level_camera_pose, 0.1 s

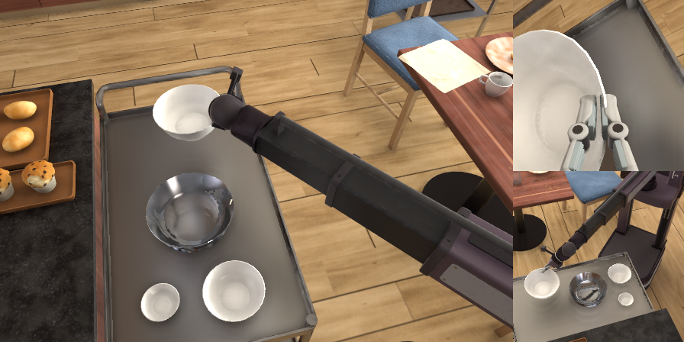R -92 733 741, -18 68 71, 94 34 -8, 3. Camera 1757, 0 80 60, 100 0 0
R477683435482568571594534492003

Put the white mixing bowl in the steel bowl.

R477683432477567571593535497000
